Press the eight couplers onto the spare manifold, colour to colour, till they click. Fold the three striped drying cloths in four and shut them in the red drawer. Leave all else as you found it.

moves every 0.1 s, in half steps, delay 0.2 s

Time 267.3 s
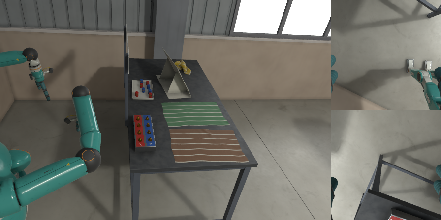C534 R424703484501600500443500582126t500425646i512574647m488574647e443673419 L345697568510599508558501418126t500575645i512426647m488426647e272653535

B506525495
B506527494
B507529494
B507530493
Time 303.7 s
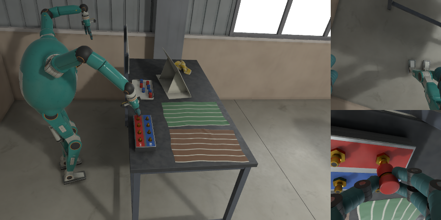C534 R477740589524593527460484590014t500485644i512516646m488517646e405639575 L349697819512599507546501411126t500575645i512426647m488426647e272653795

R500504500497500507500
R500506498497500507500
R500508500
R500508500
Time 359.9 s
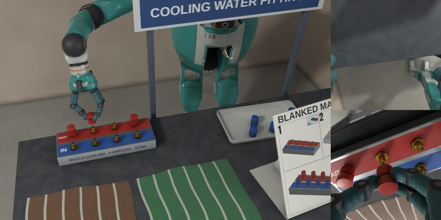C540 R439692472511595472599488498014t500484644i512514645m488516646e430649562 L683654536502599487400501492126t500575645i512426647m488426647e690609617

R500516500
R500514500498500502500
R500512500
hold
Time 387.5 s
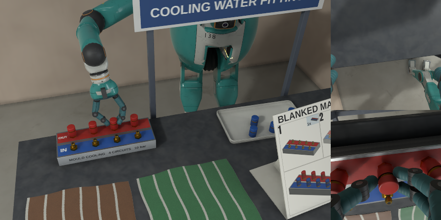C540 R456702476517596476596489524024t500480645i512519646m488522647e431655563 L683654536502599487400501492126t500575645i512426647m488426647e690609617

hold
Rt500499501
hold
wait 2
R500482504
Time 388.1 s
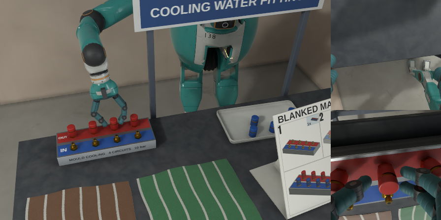C540 R456702476517596476596489524037t500472646i512527646m488526647e431655563 L683654536502599487400501492126t500575645i512426647m488426647e690609617

R499462510
R502456528
R502462550500500502500
R495474566500500506500
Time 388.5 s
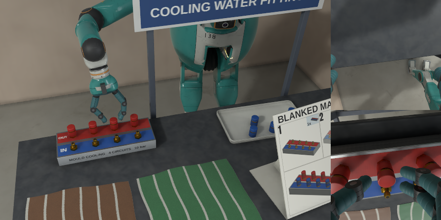C540 R456696479517596476596489524037t500472646i512527646m488526647e429652565 L683654536502599487400501492126t500575645i512426647m488426647e690609617

R486486573497500508500
R482498575497500512500
R486506573497500514500
R503510568501502510500
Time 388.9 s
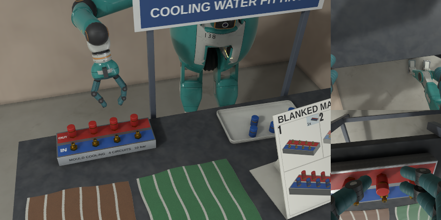C540 R453693494511596474597496524037t500472646i512527646m488526647e420646578 L683654536502599487400501492126t500575645i512426647m488426647e690609617

R521514566506502506500
R537516563510502503500
R550516560510502501500
R558516555508504501500
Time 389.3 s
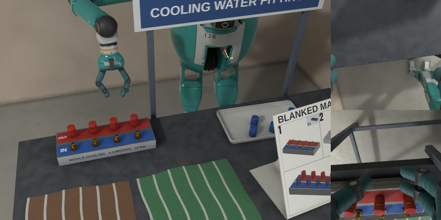C540 R457695509505597476597501523037t500472646i512527646m488526647e417639587 L683654536502599487400501492126t500575645i512426647m488426647e690609617

R563514547508504503500
R569512537
R574510528
R579510522
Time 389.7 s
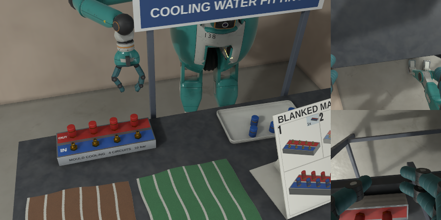C540 R471698519503598481598501520037t500472646i512527646m488526647e418643584 L683654536502599487400501492126t500575645i512426647m488426647e690609617

R581508520
R581508520
R581508520
R581508516
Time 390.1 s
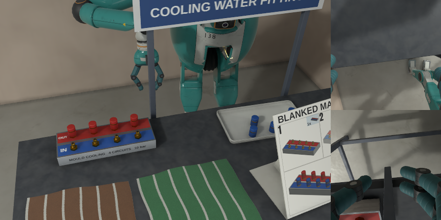C540 R488700524503598481598501521037t500472646i512527646m488526647e423652574 L683654536502599487400501492126t500575645i512426647m488426647e690609617

R579506512
R580506502496496498500
R579506492492494497500
R578504482490492497500
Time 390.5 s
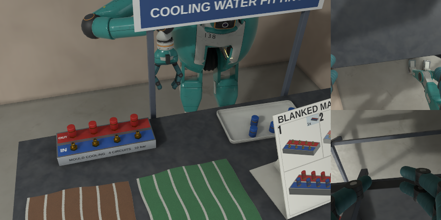C540 R506702526504598480598500522037t500472646i512527646m488526647e435661561 L683654536502599487400501492126t500575645i512426647m488426647e690609617

R578502474490492495500
R578504472488490495500
R577504470488490497500
R575502468488492497500
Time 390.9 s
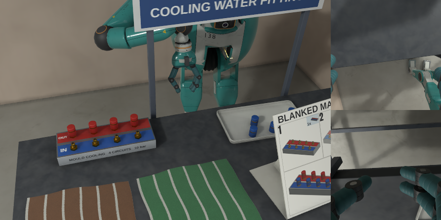C540 R523703521508596473596500528037t500472646i512527646m488526647e448667550 L683654536502599487400501492126t500575645i512426647m488426647e690609617

R573502464490494497500
R570502455494498498500
R564500449
R564500447498502498500
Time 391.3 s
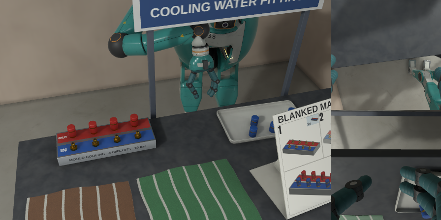C540 R539703513510594467595501532037t500472646i512527646m488526647e462668542 L683654536502599487400501492126t500575645i512426647m488426647e690609617

R562500447496502498500
R562500447496502498500
R562498447496502498500
R564498445496502498500
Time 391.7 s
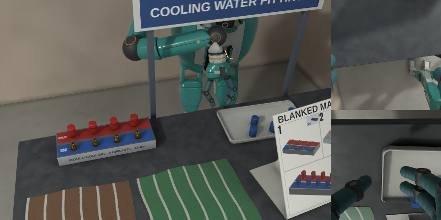C540 R553703501510593466595501530037t500472646i512527646m488526647e476667536 L683654536502599487400501492126t500575645i512426647m488426647e690609617

R562500445
R562500447498502498500
R560500448496504498500
R550500456
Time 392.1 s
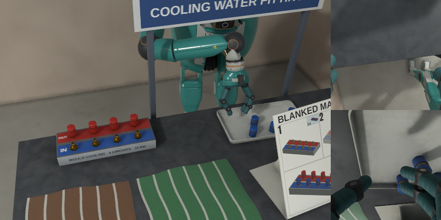C540 R566703489511593464596500529037t500472646i512527646m488526647e491664533 L683654536502599487400501492126t500575645i512426647m488426647e690609617

R537500469
R519500485
hold
R498500500
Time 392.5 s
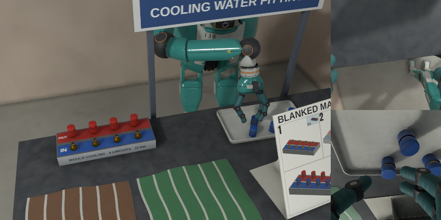C540 R575703482510592463596500528037t500472646i512527646m488526647e501661532 L683654536502599487400501492126t500575645i512426647m488426647e690609617

hold
hold
hold
R500506498
R502514496
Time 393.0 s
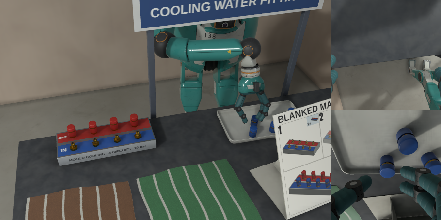C540 R574703482511592463596500528037t500472646i512527646m488526647e500661532 L683654536502599487400501492126t500575645i512426647m488426647e690609617

R504522494
R505526490
R503528490500502500500
R505526490
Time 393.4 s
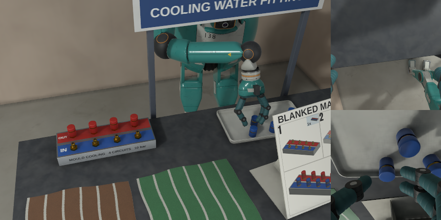C540 R575707480511592463596500528037t500472646i512527646m488526647e501663533 L683654536502599487400501492126t500575645i512426647m488426647e690609617

R505522492
R502516494
R500508496
hold
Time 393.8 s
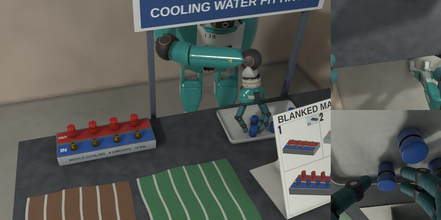C540 R576712479510592463596500527037t500472646i512527646m488526647e503664533 L683654536502599487400501492126t500575645i512426647m488426647e690609617

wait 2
Rt500506500i500495500m500495500
hold
Rt500506500m500495500
Rt500506500i500495500m500495500
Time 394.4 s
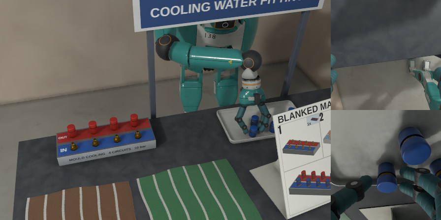C540 R576712478510592463596500527030t500476646i512524646m488523647e503665533 L683654536502599487400501492126t500575645i512426647m488426647e690609617

Rt500506500i500495500m500495500
Rt500506500m500495500
Rt500501500i500495500m500495500
Ri500495500m500500499
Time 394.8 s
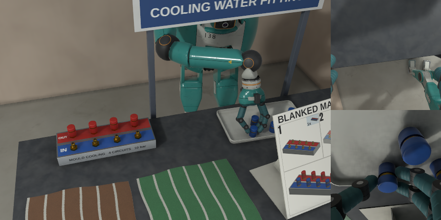C540 R576712478510592463596500527020t500482646i512519646m488519647e503665533 L683654536502599487400501492126t500575645i512426647m488426647e690609617

Rt500507497i500496499m500495498
R500502500t500520492i500490496m500487495
Rt500528486i500483492m500480492
Rt500522490i500485494m500483494
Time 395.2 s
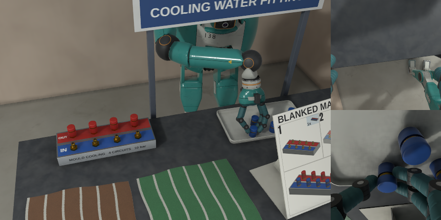C540 R576712478510592463596500527017t500483645i512517647m488518646e503665533 L683654536502599487400501492126t500575645i512426647m488426647e690609617

hold
R500492502t500520491
R498476506500498500500
R491460515
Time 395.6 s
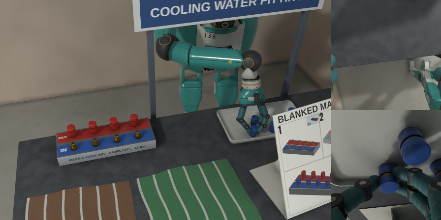C540 R576712479510592463596500527016t500485645i512517646m488518647e503664533 L683654536502599487400501492126t500575645i512426647m488426647e690609617

R481456533
R466464546
R452480552502498500500t500521490i500483493m500481493
R442494554t500523488i500481492m500479491
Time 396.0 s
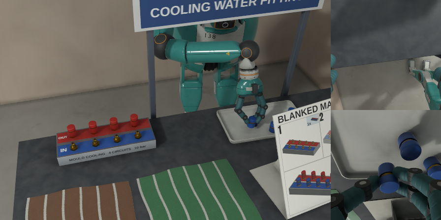C540 R572704485511592462596500528016t500485645i512517646m488518647e496663532 L683654536502599487400501492126t500575645i512426647m488426647e690609617

R438500553502498502500t500526486i500479490m500477490
R436502553502498502500t500527485i500478490m500476489
R436502553504498502500
R434502553504498502500t500527486m500476490
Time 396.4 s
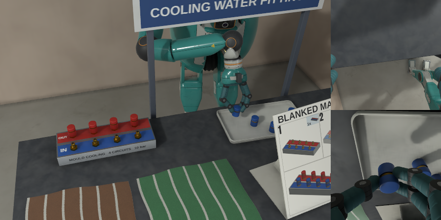C540 R559703497511592463596500530015t500485645i512517646m488518646e482667535 L683654536502599487400501492126t500575645i512426647m488426647e690609617

R436502553504496500500
R436502553
R436502553504498502500
R434502549
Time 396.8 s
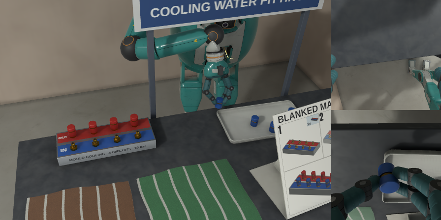C540 R545703509512593466595499532015t500485645i512517646m488518646e467669540 L683654536502599487400501492126t500575645i512426647m488426647e690609617

R430500543506502502500
R427500538510504503500t500524488i500480491m500478491
R425498532512508503500t500525487i500479491m500477490
R423498530512510505500t500524488i500480491m500478491
